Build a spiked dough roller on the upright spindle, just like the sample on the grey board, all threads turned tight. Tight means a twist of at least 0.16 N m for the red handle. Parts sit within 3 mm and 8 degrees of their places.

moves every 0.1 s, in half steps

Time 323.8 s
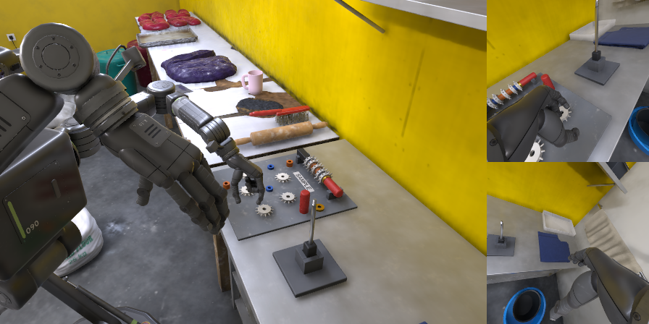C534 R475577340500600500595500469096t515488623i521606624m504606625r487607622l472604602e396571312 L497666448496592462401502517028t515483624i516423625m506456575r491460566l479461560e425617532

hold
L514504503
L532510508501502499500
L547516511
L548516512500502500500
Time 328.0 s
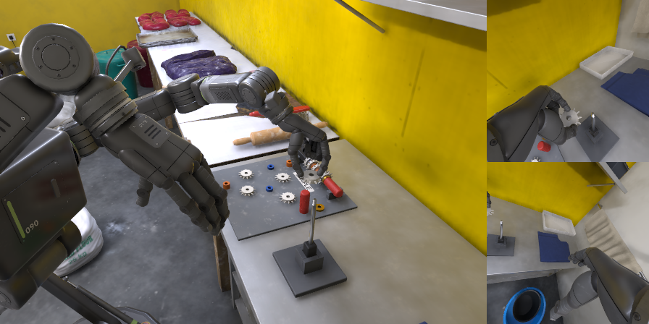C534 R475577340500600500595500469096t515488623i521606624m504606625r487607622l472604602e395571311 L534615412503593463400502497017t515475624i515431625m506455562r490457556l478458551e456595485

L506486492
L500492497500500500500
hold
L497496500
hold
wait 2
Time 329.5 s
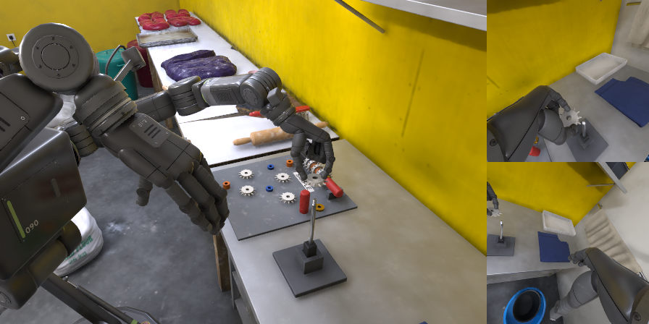C534 R475577340500600500595500469096t515488623i521606624m504606625r487607622l472604602e395571311 L534613405503588452400501497017t515475624i515431625m506455562r490457556l478458551e457597483

L492510460479500501500
L495518472
L496524484
L497528494e501508501
L497530500
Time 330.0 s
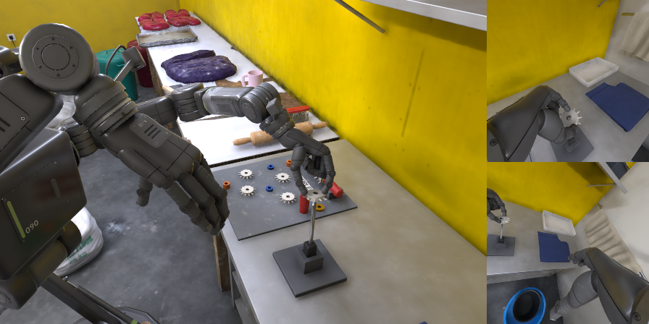C534 R475577340500600500595500469096t515488623i521606624m504606625r487607622l472604602e395571311 L533618398502583444400500496017t515475624i515431625m506455562r490457556l478458551e458601483

L496534501
L496542499508500500500
L499550499520500500500
L499560496523500500500t501493499i501507499
L499570496517500500500t500493499i501507499
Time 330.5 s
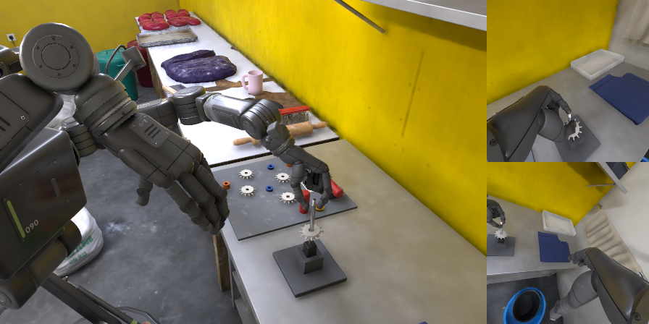C534 R475577340500600500595500469096t515488623i521606624m504606625r487607622l472604602e395571311 L533629398502587451400500497006t516468622i516438623m506455562r490457556l478458551e459604482

L497578497508500500500t500492498i501508498e504524496
L497578500t500490497i501509497
L497572503t500496499i500504499
L499564504t499500501i499502501
L497552506t500498500i500503500
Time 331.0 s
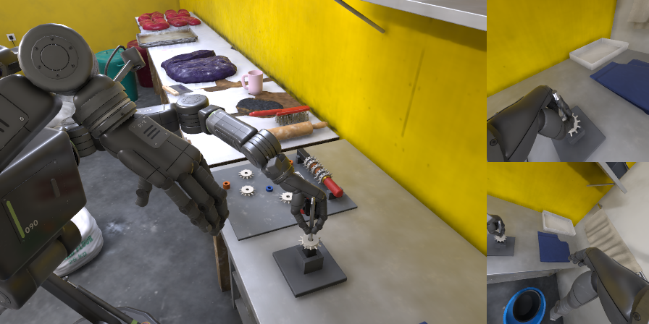C534 R475577340500600500595500469096t515488623i521606624m504606625r487607622l472604602e395571311 L533648397502590456400501497000t517460621i517444622m506455562r490457556l478458551e459611482

L497536506t500495499i501506498
L497518506t500493497i501509496
Lt500492497i502511496
L498502507501498501500t500492497i501510496
Lt500489496i502513495
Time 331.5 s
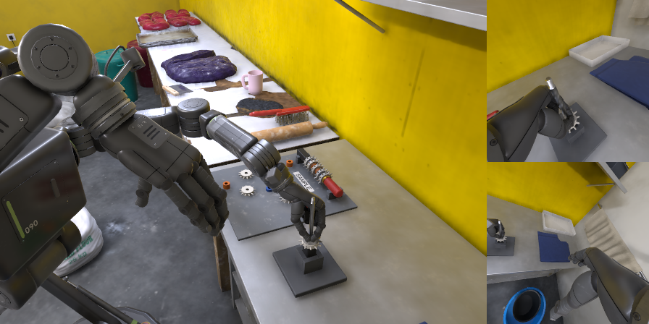C534 R475577340500600500595500469096t515488623i521606624m504606625r487607622l472604602e395571311 L533653397502590456400501497000t518456620i518447622m506455562r490457556l478458551e460613482

hold
Lt499492498i501509497
Lt498505503i499495503m500500502
Lt497525506i497473505m500502504r500502502l500501501
Lt497541505i497458503m500501505r500501504
Lt498541502i499462501m500500508r500503507l501503505
